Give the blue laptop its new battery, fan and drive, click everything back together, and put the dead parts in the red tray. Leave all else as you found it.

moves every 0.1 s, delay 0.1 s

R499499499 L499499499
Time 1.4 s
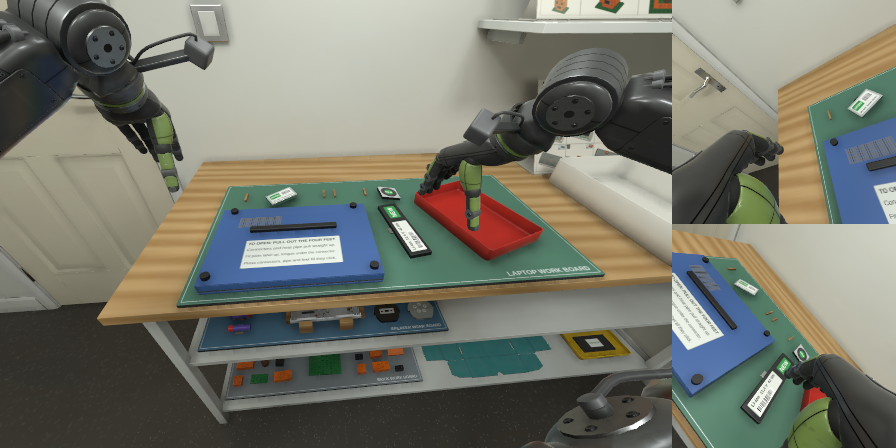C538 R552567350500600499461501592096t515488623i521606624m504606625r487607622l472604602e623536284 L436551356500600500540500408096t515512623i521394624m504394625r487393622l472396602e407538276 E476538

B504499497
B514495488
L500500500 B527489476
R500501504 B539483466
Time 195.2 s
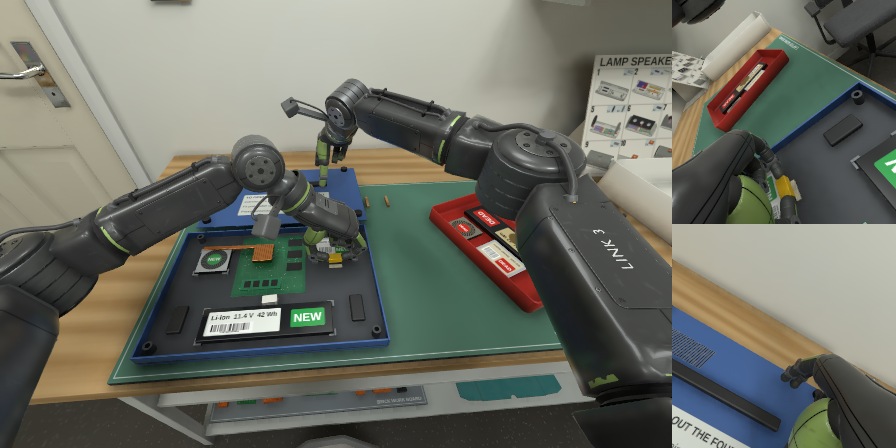C543 R496594397483598494493505600087t515496624i524598625m507598625r490540566l478539559e561546320 L503598332500600500400500493010t518471607i518437608m506455563r490457555l478458550e415568300 E493543

L500506499
L500506500500501500500
L500507500
L499507499500502500500
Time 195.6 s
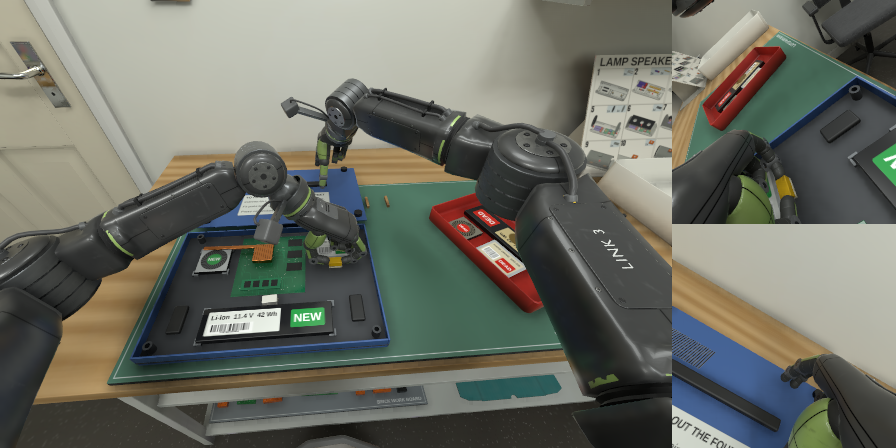C543 R496594397483598494493505600087t515496624i524598625m507598625r490540566l478539559e561546320 L503600332500600500400500494010t518471607i518437608m506455563r490457555l478458550e415569300 E493543

L499508499
L499508499
hold
L500504499
L500501499499498501500
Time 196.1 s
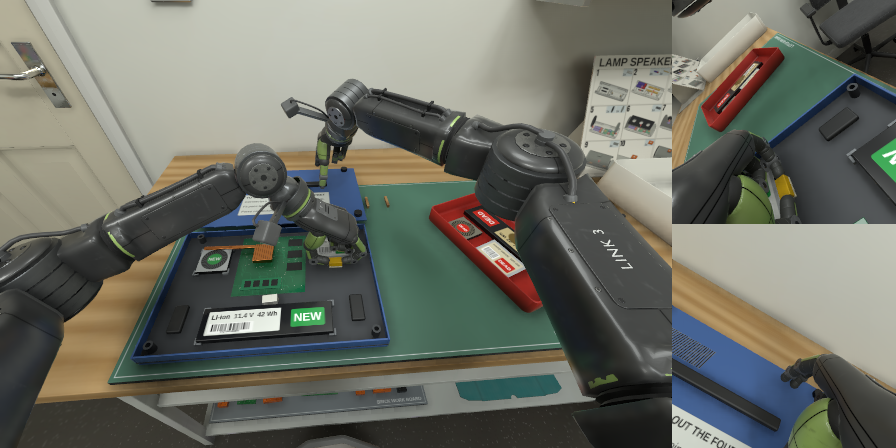C543 R496594397483598494493505600087t515496624i524598625m507598625r490540566l478539559e561546321 L503601333500600500400500496010t518471606i518436607m506455563r490457555l478458550e415570300 E493543

L500499499
L500498499
L500498499500499500500
hold
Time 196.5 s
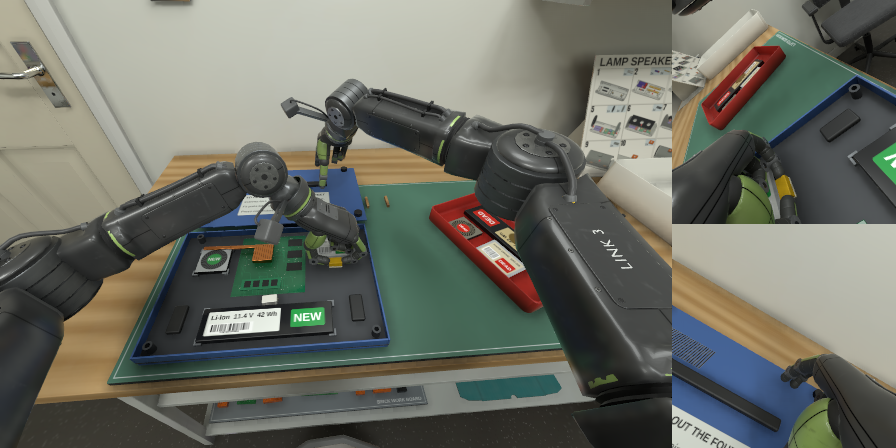C543 R496594397483598494493505600087t515496624i524598625m507598625r490540566l478539559e561546320 L503601332499600499400499494010t518471607i518436608m506455563r490457555l478458550e415570300 E493543

hold
hold
Rt500499500i499501500m499493500
Rt500496500i496504500m498473493
Rt500494499i493506499m499452471
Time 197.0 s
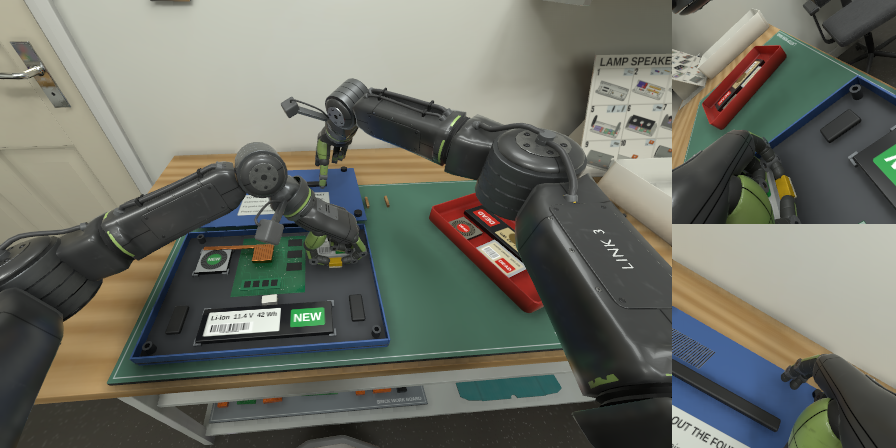C543 R496594397483598494493505600086t515495624i523599625m506594625r490540566l478539559e561546320 L503601332500600499400499493010t518471607i518437608m506455563r490457555l478458550e415570300 E493543

Rt500494499i493505499m500456455
Rt500496499m502476463
hold
Ri499502499m500498493
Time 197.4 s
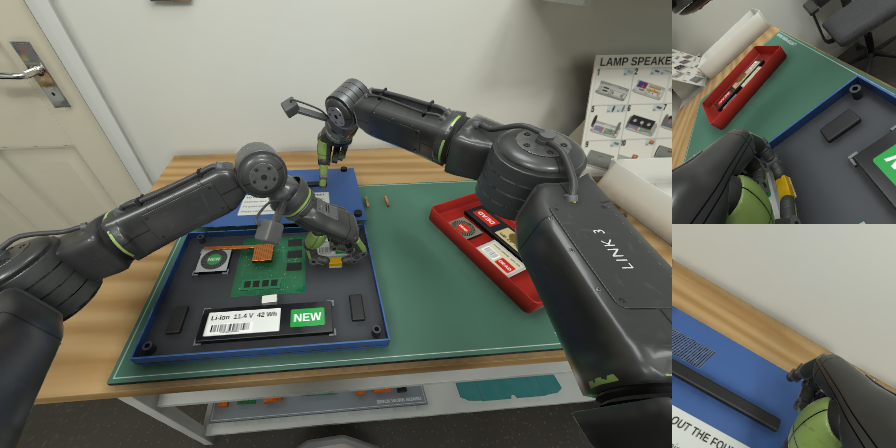C543 R496594397483598494493505600071t515488623i516604624m506544581r490540566l478539559e561546320 L503601332500600499400499493010t518471607i518437608m506455563r490457555l478458550e415570300 E493543

Rm500500495
R500498499t500505501i500495501 Lt501490495i501511495
R500493499t500511501i500488501 Lt500496499i500504499
R500488499t500513501i500489500 Lt500501500i500499500
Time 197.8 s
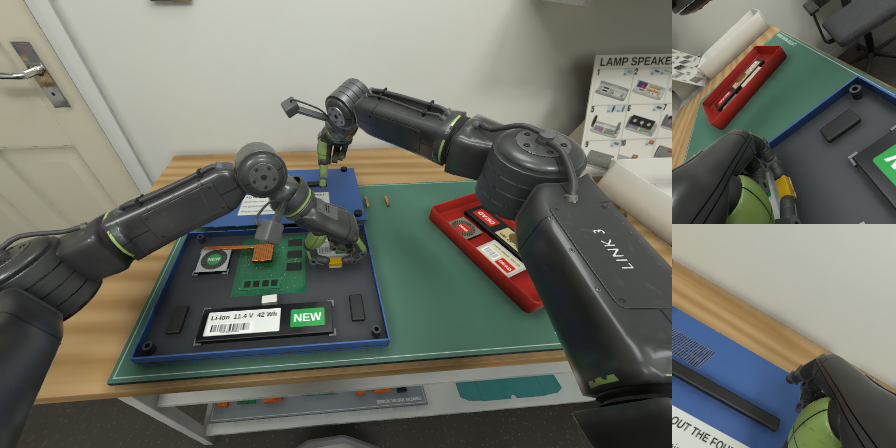C543 R496594397483598494493505600065t515491624i515598626m506544575r490540566l478539559e561546320 L503601332500600499400499493010t517471607i518436608m506455563r490457555l478458550e415570300 E493543

R500491499t500511498 Lt500504500i500497500
R500498499t500510492i500492489 L500498499t500506500i500495500
R500510499t500513484i500489482 L500491499t499508499i499491499m500501505r500502504l501502502
R500520499t501510485i501490484 L499483500t499505499i499494499m500502507r500501503l501502505
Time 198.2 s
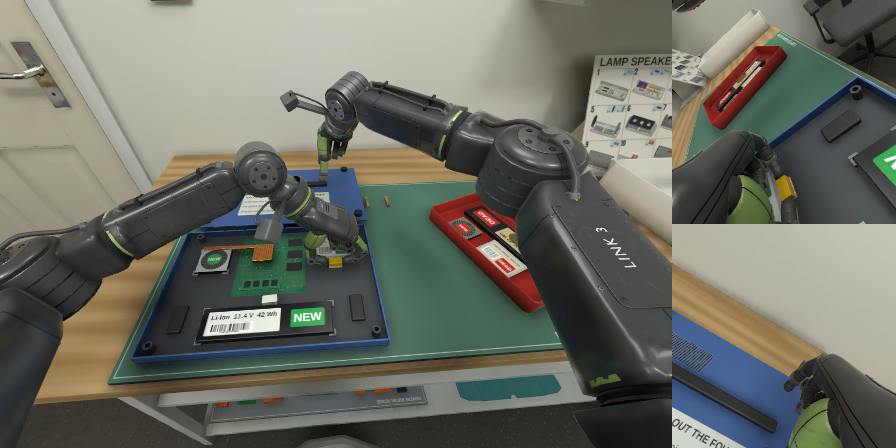C543 R496592397483598494493505600041t515508620i515584620m506544575r490540566l478539559e560545320 L503600332500600499400500493017t517476607i518432608m506455563r490457555l478459550e415569300 E493543

R500519499t501511490i501491492 L497473504500497501500t499502500m500502508r500502507
R500512499t501509497i501496500 L492468510500492501500m500500506r500501504l500501506e498479502
R500506499t500503499i500498499m500500499r500500499 L481478522498483500500t500499500m500499504e490483497
Rt500503499i500495499m500499500r500501500 L470491535497474500500r500500502l500500503
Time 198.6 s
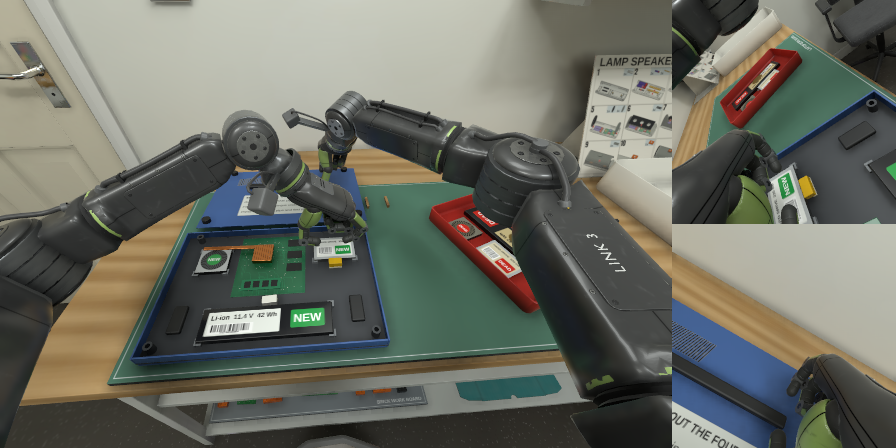C543 R496600397483598493493505600023t517521607i516574609m506544574r490540566l478539559e561549321 L501589336499600499401499484022t516479607i517427607m506457572r490459562l478461557e415563301 E493543

R500499499 L465498541497470499500r500500502l501500502
L464499541497469499500m500500501r500500502
Rt500501500i500498500 L465499541497470499500r500500502
Rt500499500i500499500r500499500 L466499541498470499500
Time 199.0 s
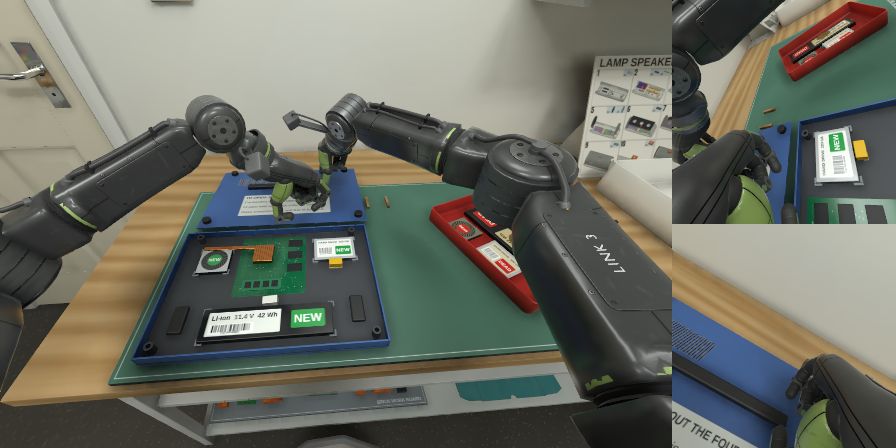C543 R496600397483598494493505600018t516523606i517569607m506543574r490541566l478539559e561549321 L486588353503600493418498443022t517479606i517427607m506456574r490459564l479461560e409561298 E493543

Rt500502499i500496499m500500498r500500499l500500499 L465499540498469499500r500500502
Rt500500499i500499500m500501500r500499500l501500500 L465499540498469499500
Rt501504499i501496499m500501499r500500499l501500499 L466499540499470498500e504493503
Rt501501501i500501501m500500501r500500501l500500501e498499500 L466499540499470498500e507491504
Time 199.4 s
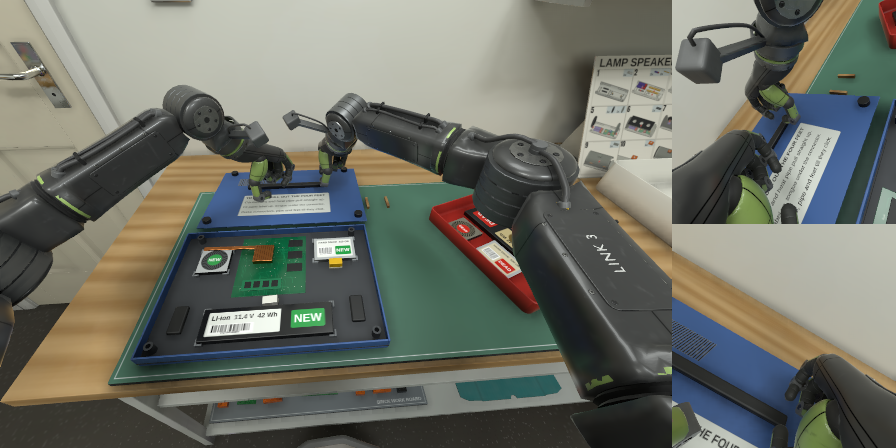C543 R496600397483598494493505600016t516524606i517567607m506543574r490540566l479539559e561549321 L470588372509599492453497412022t517479606i517427607m506456574r490459566l479461560e408559297 E493543

L466500540499470498500e511492506
L467503538499471498500
L474510531500476498500
L482520522501483499500
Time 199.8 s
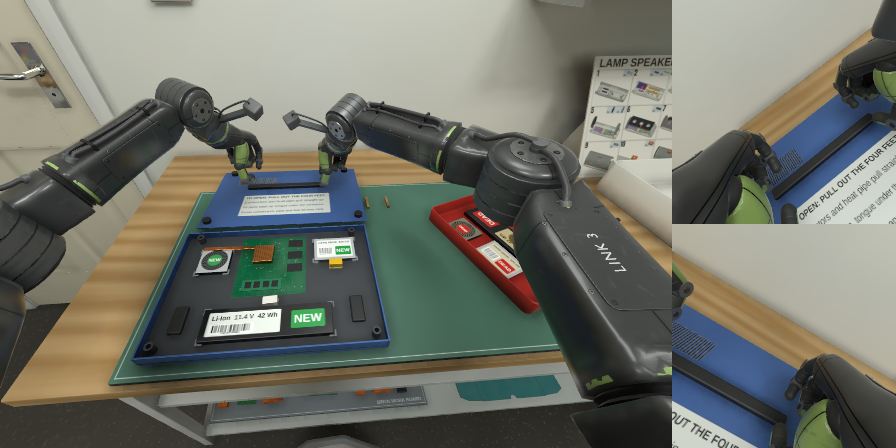C543 R496600397483598494493505600015t517525607i517568608m506543574r490540566l478539560e561548320 L456589389516599495495496400022t517479606i517427607m506456574r490459566l479461560e413555300 E493543

L491522512501490500500
L497516503
L500509499
L501502499500500500500
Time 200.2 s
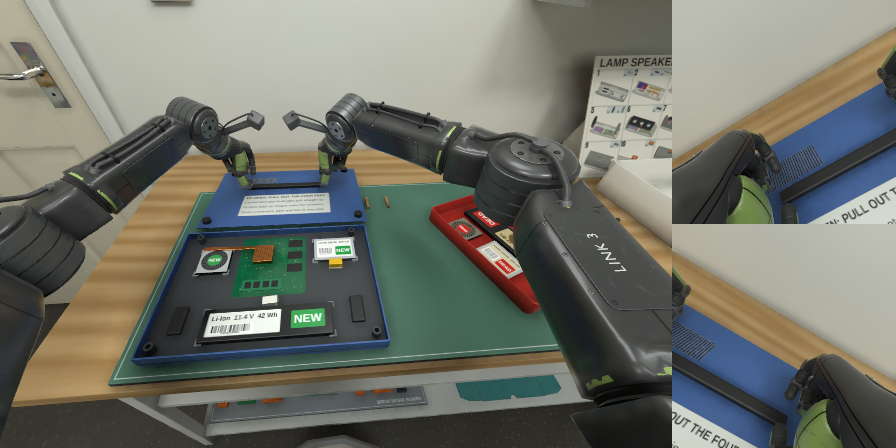C543 R496600397483598494493505600016t517525607i517568608m506543574r490540566l478539560e561548320 L452598394517598497508496400022t517479606i517427607m506456574r490459566l479461560e415559301 E493543

hold
hold
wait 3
L501498498
hold
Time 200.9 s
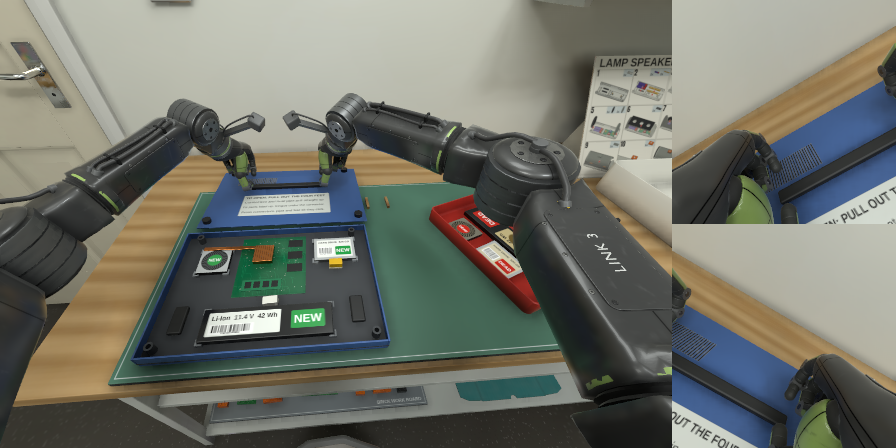C543 R496600397483598494493505600016t517525607i517568608m506543574r490540566l478539560e561548320 L452598394517598497508496400022t517479606i517427607m506456574r490459566l479461560e416559301 E493543

hold
hold
R501505499500500499500 L499504499501501500500t500499500i500501500
R501510499501501499500 L498510500t500494499i500505499m500500498r500500498l500499498
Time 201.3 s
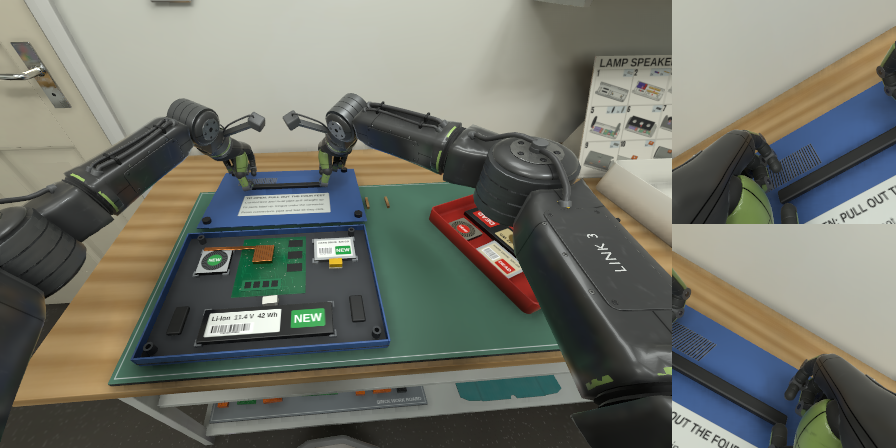C543 R496600397483598494493505600016t517525607i517568608m506543574r490540566l478539560e561548320 L452598394517598497508496400022t517479606i517427607m506456574r490459566l479461560e415559301 E493543

R500512499 L499512500t500498500i500502500m500500499r500500499l500499500
R500510499 L501510499501500500500t501493498i501506498m500500498r500500498l500500498
R500506499 L501506498t500501500i500502500m500500501r500500501l500500501
Lt501495499i501506498m500500499r500500499l500500499
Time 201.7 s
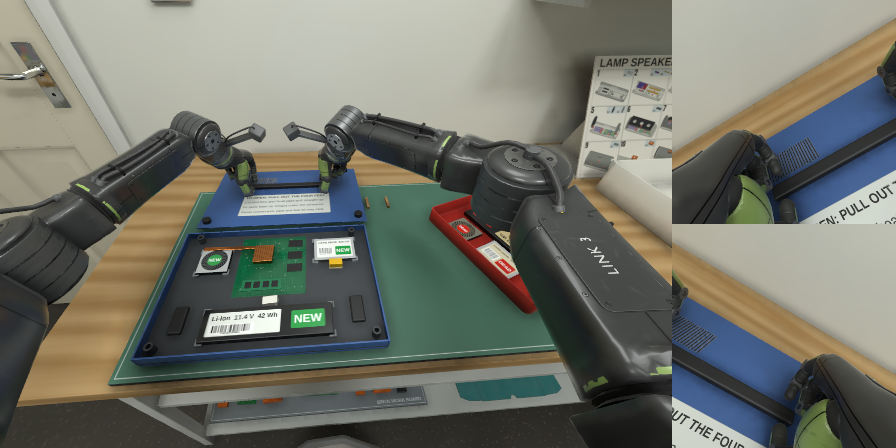C543 R496606397484599494494505600016t517525606i517568608m506543574r490540566l478539560e561551320 L452603394517599498507497400014t517473605i517433606m506456573r490459565l479461558e415562300 E493543

L501499499t500501501i500501501m500500501r500500501l500500501
Lt500501501i499498501m500500501
Li499496502
hold
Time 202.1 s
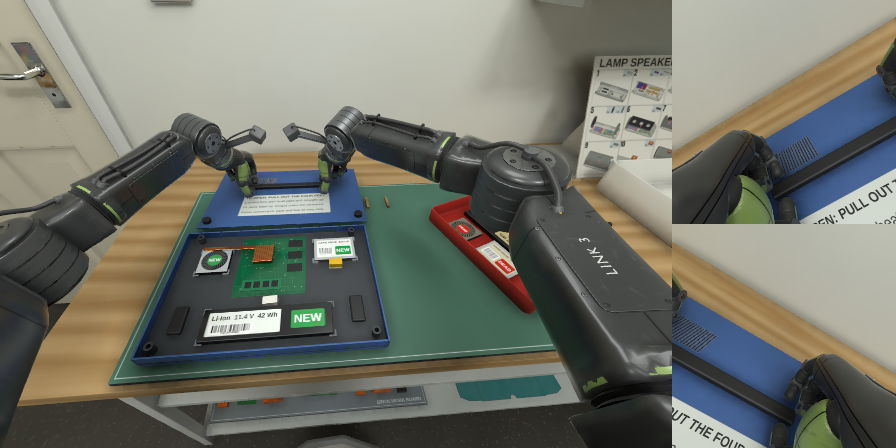C543 R496606397484599494494505600015t517525606i517568608m506543574r490540566l478539560e561551321 L452604394517599499507497400014t517474606i517433607m506456574r490459566l478461559e415562300 E493543

Rt500505500i500495500 Lt500496500i500504500
hold
Ri500495500 Li501505500
Rt500502500i501494500 Lt501497500i501505500
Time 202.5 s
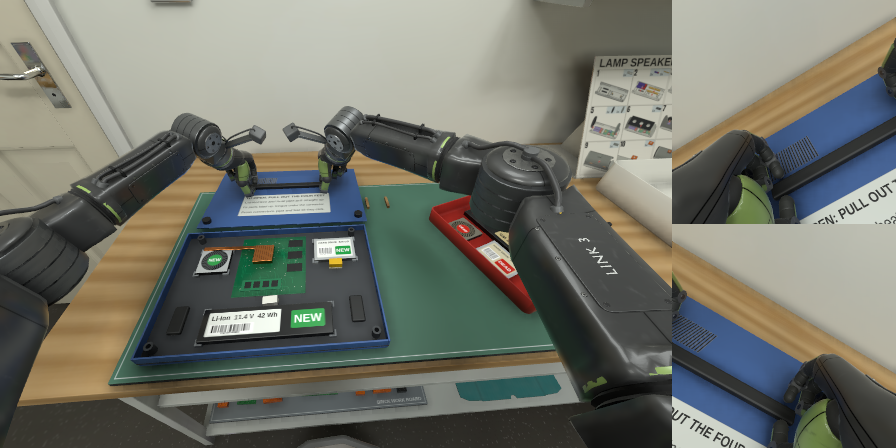C543 R496606397484599494494505600010t517529606i518564608m506543574r490540566l478539560e561551321 L452604394517599499507497400010t517471606i518435607m506456574r490459566l478461559e415562300 E493543

Rt500502500 Li500505500
Rt500497500i501494499 Lt500502500i500505500
Ri501494499 Lt500502500i500501500
Rt500499500i500499499 Lt500497498i501504497m500500499r500500499l501500499
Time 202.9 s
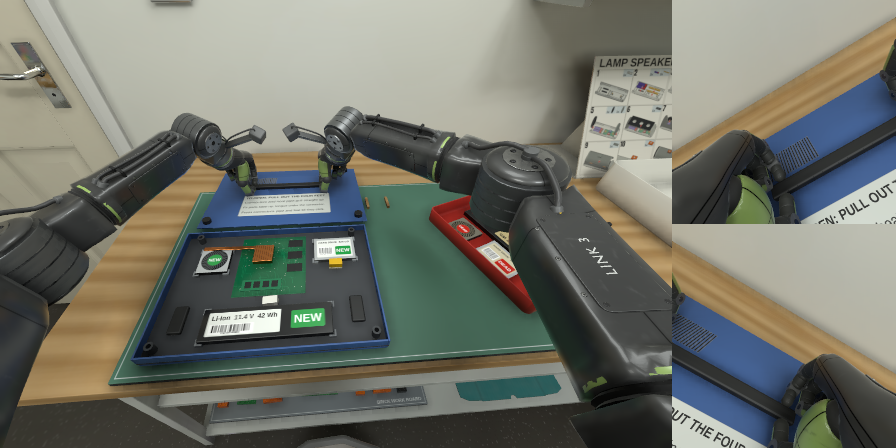C543 R496606397484599494494505600007t517529606i519558608m506543574r490540566l478539560e561551321 L452604394517599499507497400007t518470606i518440608m506456574r490459566l478461559e415562300 E493543

Rt500506499i500496498m500501499r500500498l501500499 Lt501491496i502508495m500500497r500500497l501500497
Rt501511496i501493495m500500497r500500497l501500497 Lt501487495i502511494
Rt501513495i502489493 Lm500500497r500500497l501500497
Rm500500497r500500497l501500497 Li502512494m500500497r500500497l501500498
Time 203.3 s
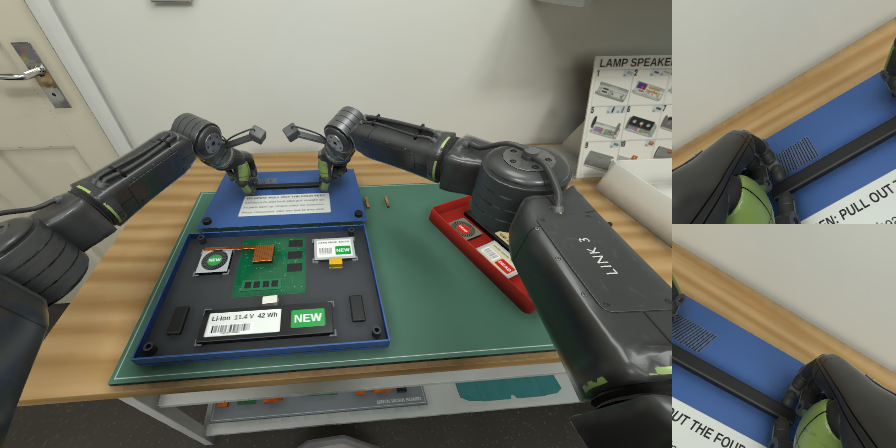C543 R496606397484599494494505600005t517531606i518558608m506543572r490540564l479539558e561551321 L452604394517599499507497400004t518468606i518441607m506456571r490460563l479461557e415562300 E493543

Rt501512494i503486492m500500497r500500497l501500497 Lm500500497l500500498
Rm500500497r500500497 Lt501489494m500500497r500500497l500500498
R501500499i503487492m500500497r500500497l500500498 Lm500500497l500500498
Lm500500497r500499497l500499498
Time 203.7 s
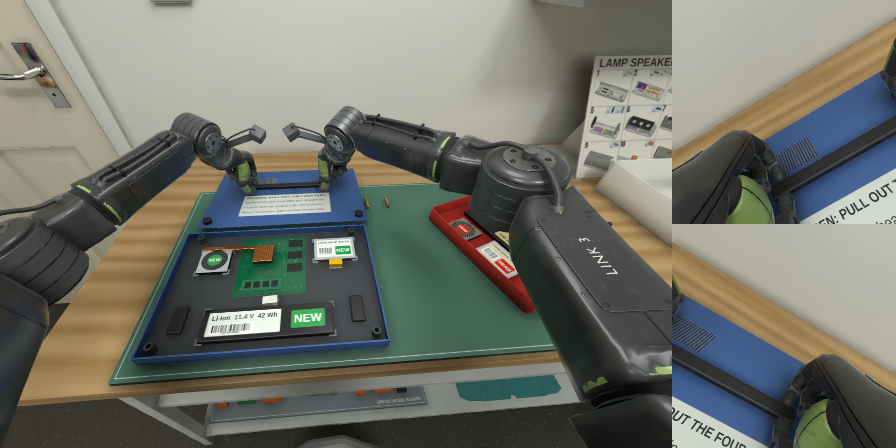C543 R496606397484599495494505600004t517532607i518558608m506543569r490540561l480539555e561551321 L452603394517598499507497400004t518467606i518441608m506456568r490460560l479461554e415562300 E493543

Rm500500497r500501497l500500498
Lm500499497l500499499
Rm500500497l500501498 Lr499499498l500499499
Rm500501498r499501498
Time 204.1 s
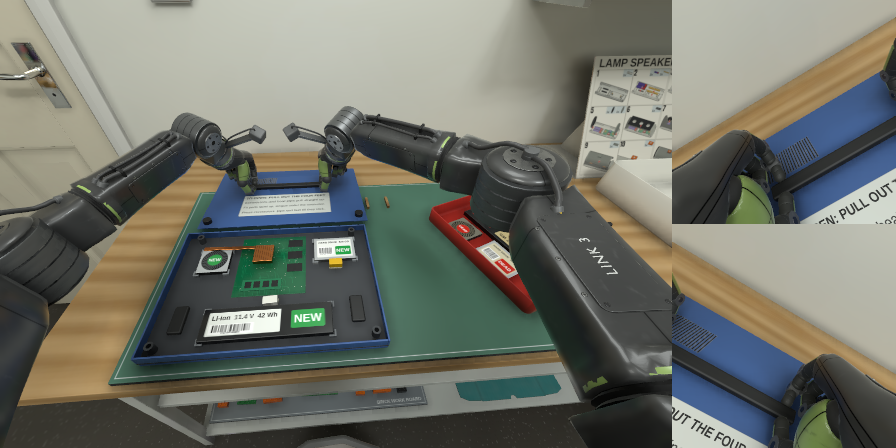C543 R496606397484599495494504600004t517532607i518559608m506543565r491541558l479539553e561551321 L452603394517599499507497400004t518467606i518441608m506456564r491459557l479459552e415562300 E493543

R501496499501500500500 L500495499
R501489499502500500500 L500488499501500500500
R501478498503500500500m500501499r500502499l500501499 L500477498503500500500
R501468496505500501500 L500468496505500501500e492485497
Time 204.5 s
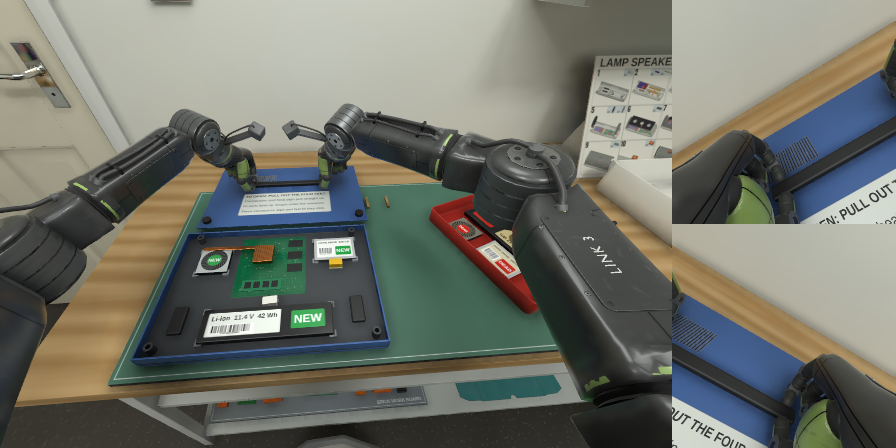C543 R496603397484599496494503600004t517532607i518558608m506544563r490542556l479540552e561550320 L452601394517599499507498400004t518467607i518441608m506455563r490458556l478459551e414562300 E493543

R501467487505500501500e513480497 L501467487506500501500
R502475474504500500500 L501474474504500500500
R502485464503500500500 L501484464502500500500
R502494458 L501493458501500500500
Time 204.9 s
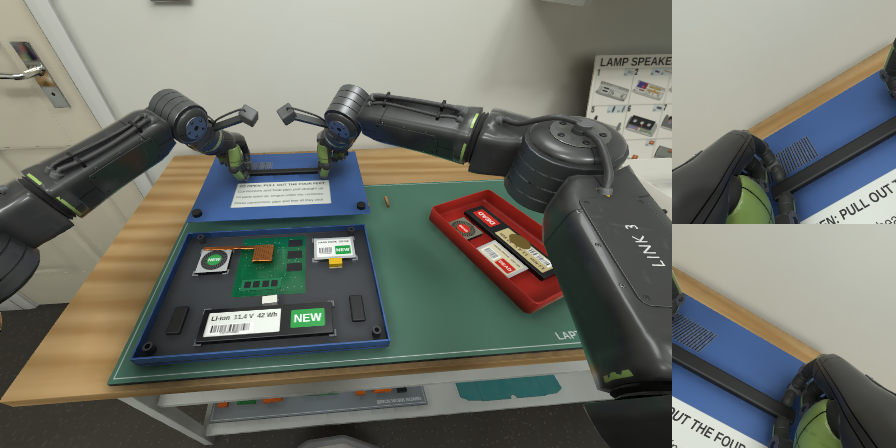C543 R496591390483599503494495600005t517532607i518558608m506545563r490543556l478541551e568542319 L452589387516598507507506400004t518467607i518441608m506455563r490458556l478459551e407556296 E493543

R503498455 L502498455
R503499454 L502499454
R502500454e515492494 L501499454
R502500455e512493495 L501500454
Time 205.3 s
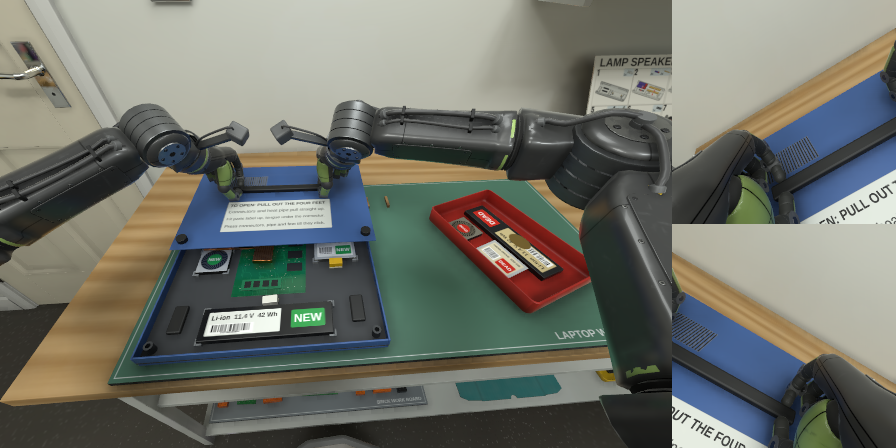C543 R496590370483598504494494600005t518532607i518558608m506545563r490543556l478541551e578539316 L453588368516598508507507400004t518467607i518441608m506455563r490458556l478459551e394557287 E493543

R503499455e511493495 L501500454
R503499455 L501499455
R503500455 L501499455
R503500455 L501499454e484497478
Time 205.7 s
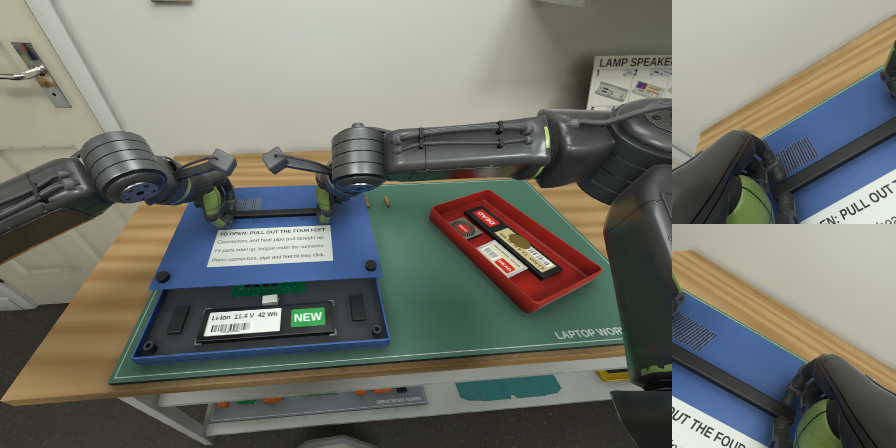C543 R497590351483598504493494600005t518532607i518558608m506545563r490543556l478541551e583536314 L453588348516598508506507400004t518468607i518441608m506455563r490458556l478459551e386558278 E493543

R503502457 L501501457e487495480
R503506461 L501505461
R502510472498500499500 L500509472497500500500
R502513487496500499500 L500512487496500500500
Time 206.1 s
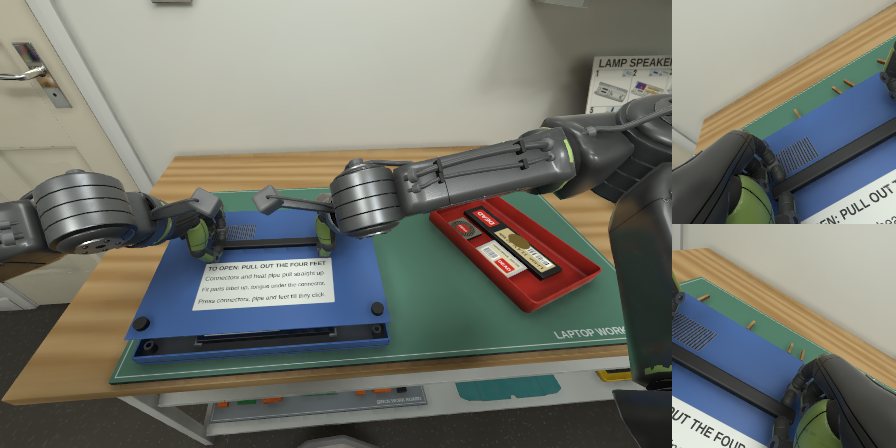C543 R497592334483598504493495600005t518532607i518558608m506545563r490543556l478541551e584535314 L454590331516598508506507400004t518468607i518441608m506455563r490458556l478459551e380557269 E493543

R502512497 L500511497
R502506500
hold
hold
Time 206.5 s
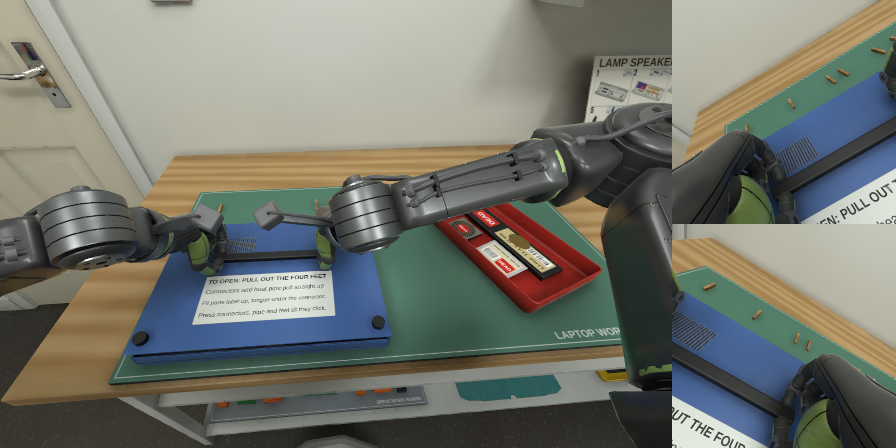C543 R497596331483599501493498600005t518532607i518558608m506545563r490543556l478541551e584537314 L454594329516599505506504400004t518468607i518441608m506455563r490458556l478459551e379559268 E493543

hold
hold
R501500500e499496499 L499500501
R501501500499501499500e498497500 L500502501499500499500
L500502500
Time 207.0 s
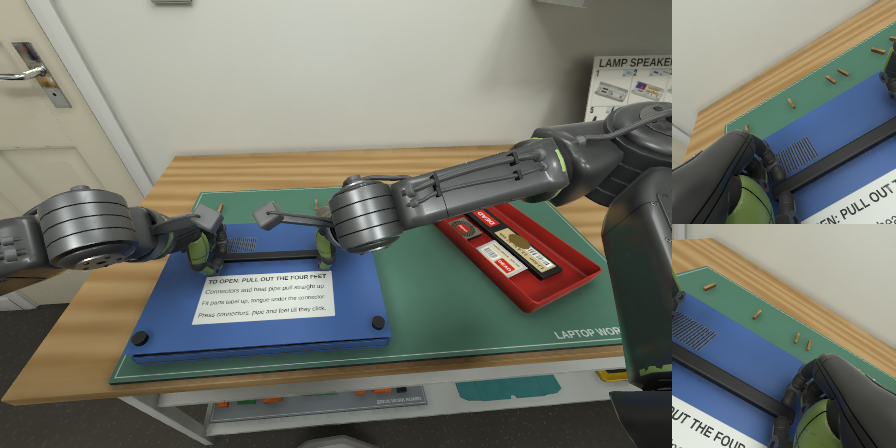C543 R497596331483599501493498600005t518532607i518558608m506545563r490543556l478541551e583536314 L454594329516599505506504400004t518468607i518441608m506455563r490458556l478459551e379559268 E493543

R501501500500501499500 L500502501500500499500
R502501500500500498500 L500503501500500499500
R501502500 L500503500
R501503500 L499503500500500499500
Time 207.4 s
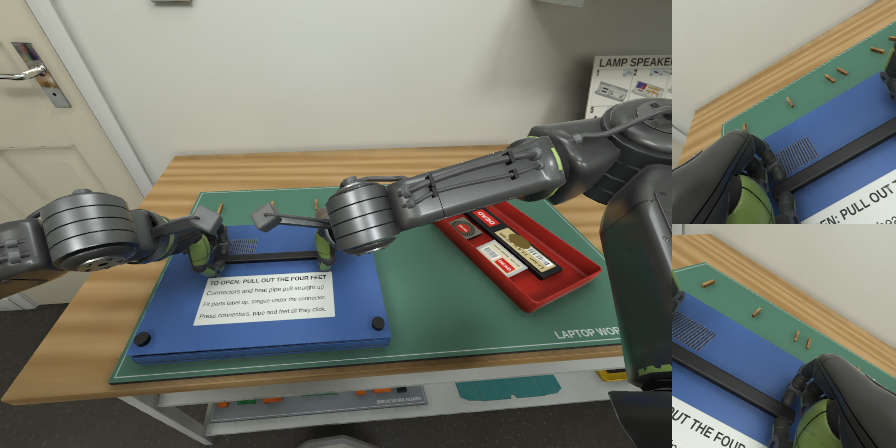C543 R498597331485599501494498600005t518532607i518558608m506545563r490543556l478541551e582536315 L454595329518598504506503400004t518468607i518441608m506455563r490458556l478459551e379560267 E493543

R501504500 L500503501
R502504500 L500503501
R502503500 L500503500
R501501500500501500500 L500502500
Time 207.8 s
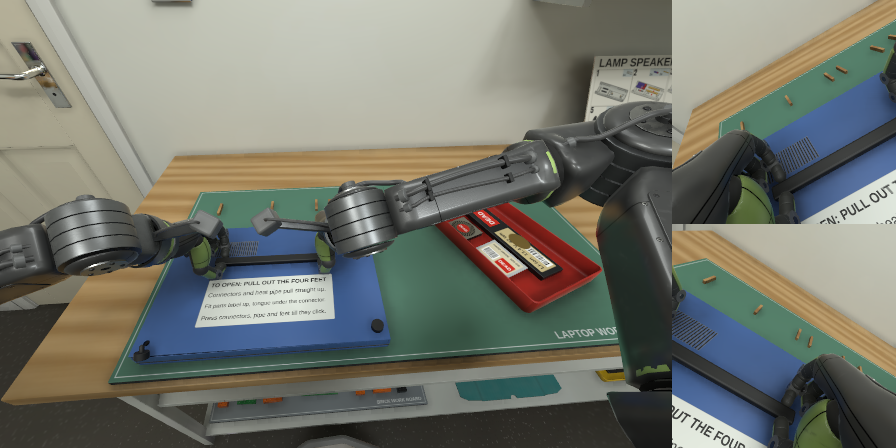C543 R498599331486599501494498600005t518532607i518558608m506545563r490543556l478541551e582537315 L454597329519598504506503400004t518468607i518441608m506455563r490458556l478459551e379560267 E493543

R501500500
hold
hold
hold
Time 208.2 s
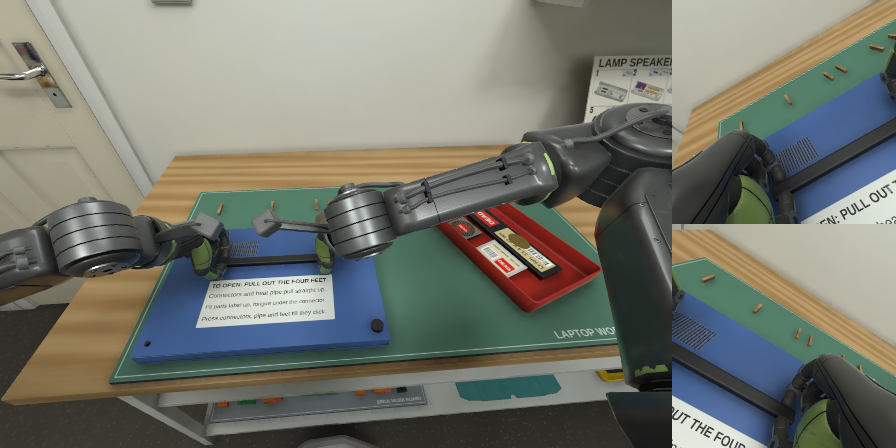C543 R498599332486599501494498600005t518532607i518558608m506545563r490543556l478541551e582537316 L454597329519598505506504400004t518467607i518441608m506455563r490458556l478459551e379561267 E493543

hold
hold
hold
hold
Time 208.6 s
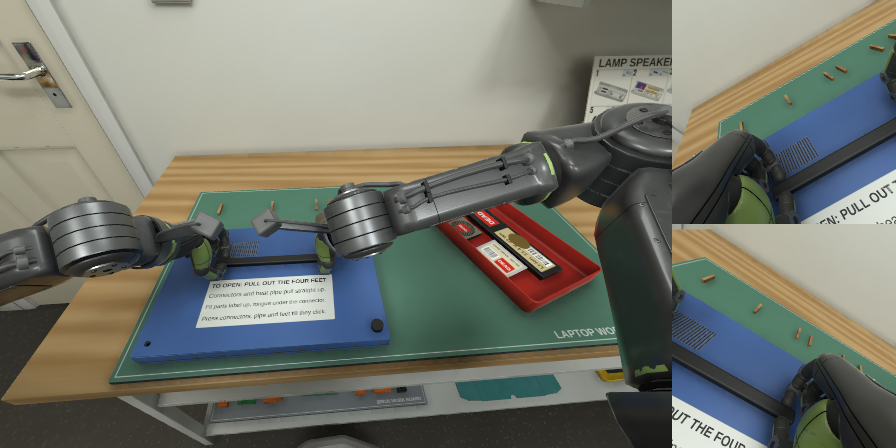C543 R498599332486599501494498600005t518532607i518558608m506545563r490543556l478541551e582537316 L454597329519598505506504400004t518467607i518441608m506455563r490458556l478459551e379561267 E493543

hold
hold
hold
hold
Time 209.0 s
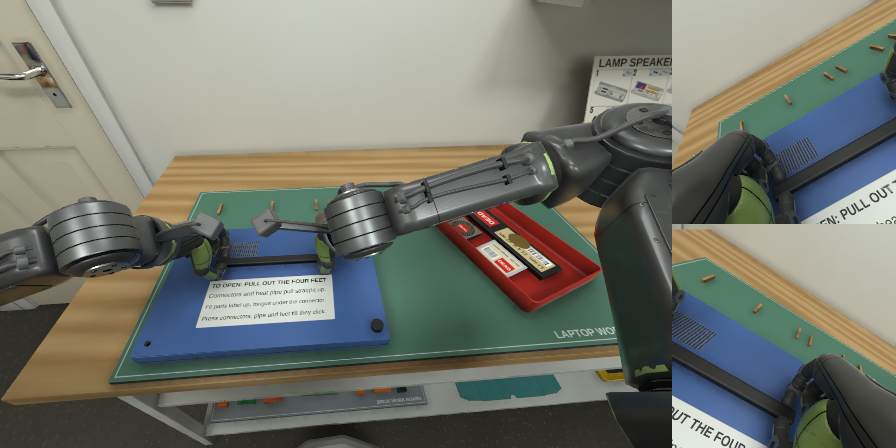C543 R498599332486599501494498600005t518532607i518558608m506545563r490543556l478541551e582537316 L454597329519598505506504400004t518467607i518441608m506455563r490458556l478459551e379561267 E493543

hold
hold
hold
hold
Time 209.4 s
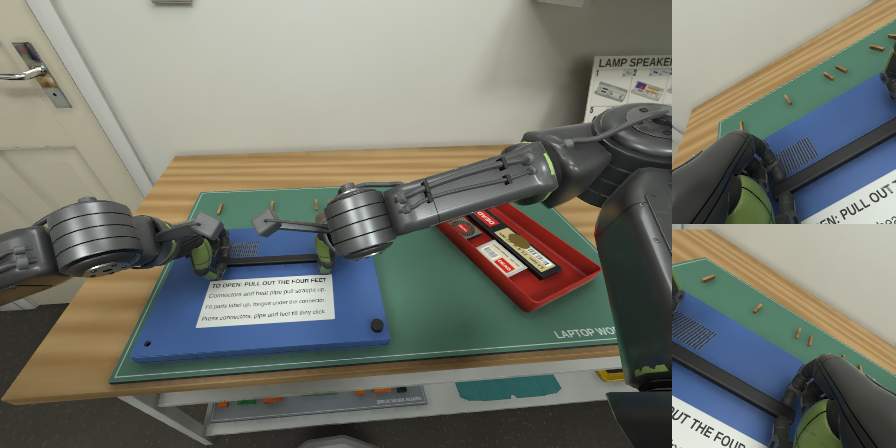C543 R498599332486599501494498600005t518532607i518558608m506545563r490543556l478541551e582537316 L454597329519598505506504400004t518467607i518441608m506455563r490458556l478459551e379561267 E493543

hold
hold
hold
hold
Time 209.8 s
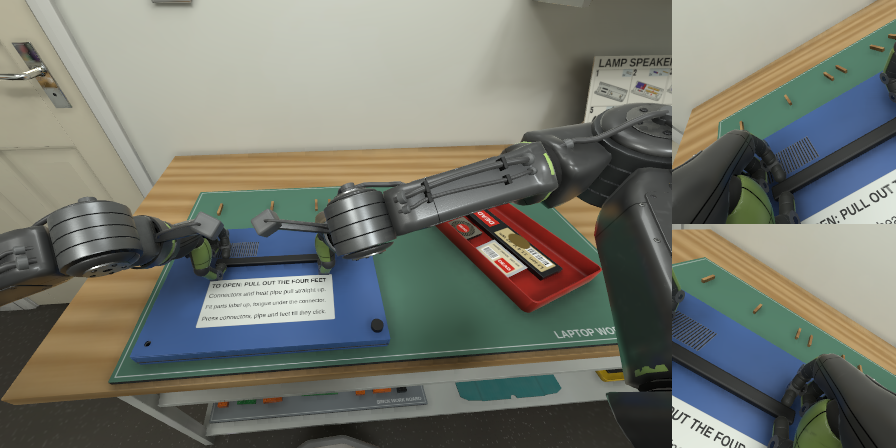C543 R498599332486599501494498600005t518532607i518558608m506545563r490543556l478541551e582537316 L454597329519598505506504400004t518467607i518441608m506455563r490458556l478459551e379561267 E493543

hold
Rt499512493i502487493l500501500
hold
hold
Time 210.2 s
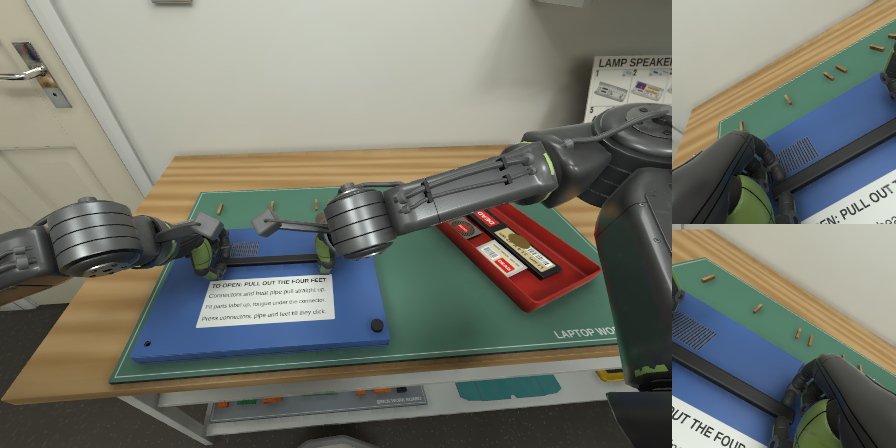C543 R498599332486599501494498600005t518532607i518559608m506545563r490543556l478542551e582537316 L454597329519598505506504400004t518467607i518441608m506455563r490458556l478459551e379561267 E493543

hold
hold
Lt500488493i502512495r500499500l500499499
hold
